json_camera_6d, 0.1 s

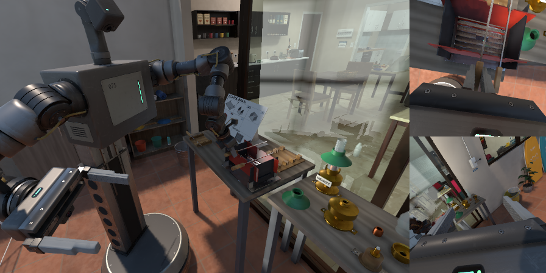R -162 120 316, 99 13 4, -5 63 -78, 110. L 136 81 896, 43 70 57, 44 39 -81, 13. Base. Camera 634, -4 -89 -45
{"right": {"position": [-0.162, 0.120, 0.316], "rotation": [0.123, -0.767, -0.630, -0.049, 0.630, -0.775], "gripper": 0.110}, "left": {"position": [0.136, 0.081, 0.896], "rotation": [0.788, -0.600, 0.139, 0.442, 0.393, -0.807], "gripper": 0.013}, "base": [0.000, 0.000, 0.000]}

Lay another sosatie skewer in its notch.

{"right": {"position": [-0.161, 0.120, 0.316], "rotation": [0.123, -0.767, -0.630, -0.048, 0.629, -0.776], "gripper": 0.110}, "left": {"position": [0.138, 0.090, 0.896], "rotation": [0.770, -0.616, 0.164, 0.471, 0.377, -0.798], "gripper": 0.000}, "base": [0.000, 0.000, 0.000]}
